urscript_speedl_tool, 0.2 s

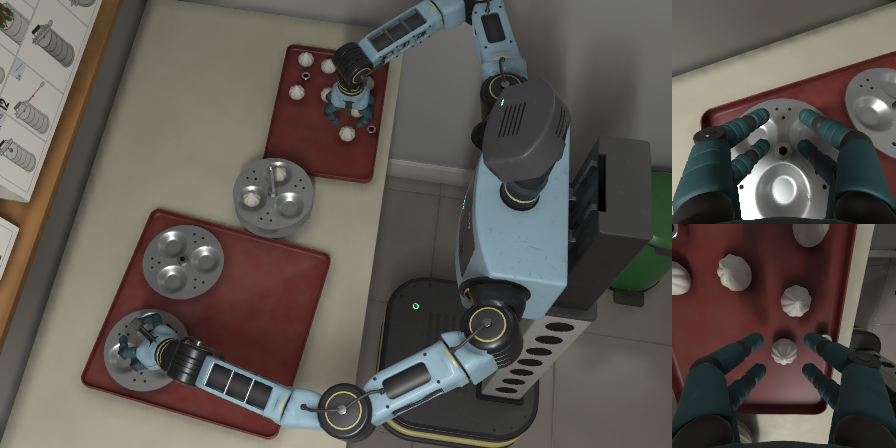R 72 1581 1051, 1 100 9, 99 0 -13, 39, tips 19 -28 131, 19 27 131, -19 28 131, -19 -28 131. L -356 1572 507, -59 67 44, 60 0 80, 28, tips 19 22 131, 19 -22 131, -19 -23 131, -19 23 131. Base. Camera 2390, 2 90 44, 100 -3 0

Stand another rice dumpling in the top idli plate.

speedl(in_tool([0.000, 0.000, 0.000, 0.00, 0.00, 0.00]), a=5) # right
rq_move(167) # right
set_thumb([0.000, 0.000, 0.000]) # right
set_index([0.000, 0.000, 0.000]) # right
set_middle([0.000, 0.000, 0.000]) # right
set_ring([0.000, 0.000, 0.000]) # right
speedl(in_tool([0.000, 0.000, 0.000, 0.00, 0.00, 0.00]), a=5) # left
rq_move(191) # left
set_thumb([0.000, 0.000, 0.000]) # left
set_index([0.000, 0.000, 0.000]) # left
set_middle([0.000, 0.000, 0.000]) # left
set_ring([0.000, 0.000, 0.000]) # left
set_base([0.000, 0.000, 0.00])
